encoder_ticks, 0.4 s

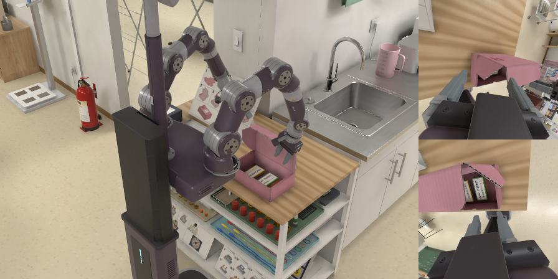R joints 11 24 38 96 35 31 -43, 410 -187 223, 0 31 -95, 0 -95 -31, 38. L joints 7 33 29 88 57 41 -58, 493 118 250, 12 -54 -83, -8 -84 53, 92. Torso joints 878. Base. Camera -870 -1142 1393, 56 61 -57, 73 -68 -1
2171,2316,2476,3142,2452,2404,1559,38,2128,2427,2382,3052,2700,2513,1389,92,878,0,0,2048

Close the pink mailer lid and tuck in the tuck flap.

2300,2356,2498,3007,2638,2545,1264,92,2103,2429,2381,3051,2707,2506,1413,92,878,0,0,2048
